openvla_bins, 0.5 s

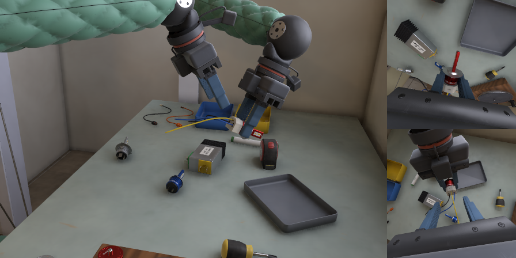R 46 -65 750, 42 77 48, 32 37 -87, 55. L 103 -2 797, -43 88 20, 34 37 -86, 29. Camera 440, 3 -93 -38

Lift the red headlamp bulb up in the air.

134 136 134 128 126 123 127 127 128 128 128 128 128 1
